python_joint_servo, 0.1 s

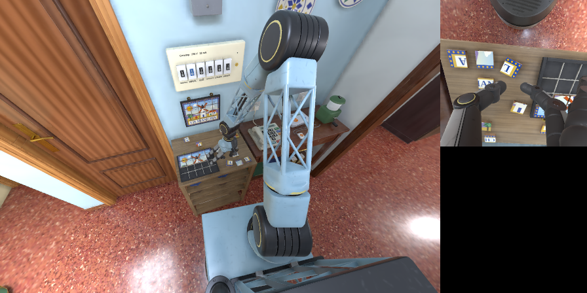R joints 11 36 17 127 -28 21 -70, 566 36 78, 0 1 -100, -17 99 0, 28, tips 0 -27 176, 30 125 157, 0 24 178, -30 124 157. Torso joints 549. Camera 14 189 894, 61 -12 -78, -19 -98 0
arm.servo_j([0.187, 0.620, 0.296, 2.217, -0.485, 0.360, -1.228])
arm.gripper.move(0.028)
arm.move_thumb(0.000, -0.027, 0.176)
arm.move_index(0.030, 0.125, 0.157)
arm.move_middle(0.000, 0.024, 0.178)
arm.move_ring(-0.030, 0.124, 0.157)
torso.move(0.549)

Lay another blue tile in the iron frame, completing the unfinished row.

arm.servo_j([0.289, 0.614, 0.293, 2.256, -0.519, 0.330, -1.311])
